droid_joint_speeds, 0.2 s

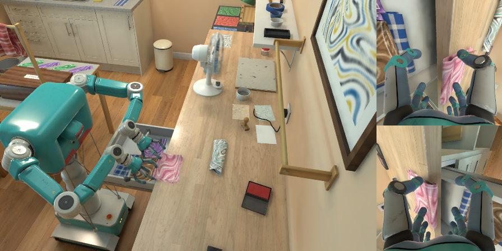R joints 65 37 -59 107 32 -83 -60, 565 -102 918, 70 9 -71, -54 71 -45, 79, tips 0 -47 123, 47 0 123, 0 46 123, -47 0 123. L joints 80 29 -73 98 37 -80 -48, 565 26 919, 70 -8 -71, 54 70 46, 87, tips 0 50 123, 50 0 123, 0 -50 123, -50 0 123. Torso joints 397. Base. Camera 925 -847 2011, -15 71 -69, 98 21 -1

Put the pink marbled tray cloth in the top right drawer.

[0.03, -0.04, 0.00, -0.23, 0.02, 0.15, -0.11, 0.37, 0.000, 0.000, 0.000, 0.000, 0.000, 0.000, 0.000, 0.000, 0.000, 0.000, 0.000, 0.000, 0.00, -0.03, 0.00, -0.23, 0.02, 0.15, -0.12, 0.32, 0.000, 0.000, 0.000, -0.007, 0.000, 0.000, 0.000, 0.007, 0.000, 0.007, 0.000, 0.000, 0.000, 0.000, 0.000, 0.00]
